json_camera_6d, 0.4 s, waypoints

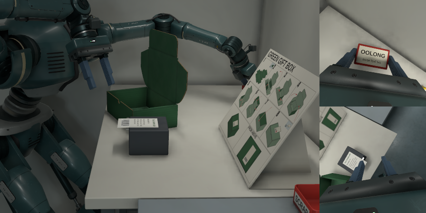R -153 -63 1101, 33 94 -7, -70 20 -68, 50. L 376 -76 1678, 50 71 49, 43 29 -86, 90. Base. Camera 487, 2 -95 -30
{"right": {"position": [-0.153, -0.063, 1.101], "rotation": [0.628, -0.279, -0.726, -0.703, 0.197, -0.684], "gripper": 0.050}, "left": {"position": [0.376, -0.076, 1.678], "rotation": [0.751, -0.639, 0.164, 0.430, 0.286, -0.856], "gripper": 0.090}, "base": [0.000, 0.000, 0.000]}

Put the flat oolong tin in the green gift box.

{"right": {"position": [-0.153, -0.063, 1.101], "rotation": [0.629, -0.279, -0.726, -0.703, 0.196, -0.684], "gripper": 0.050}, "left": {"position": [0.391, -0.165, 1.619], "rotation": [0.829, -0.546, -0.119, 0.066, 0.308, -0.949], "gripper": 0.086}, "base": [0.000, 0.000, 0.000]}
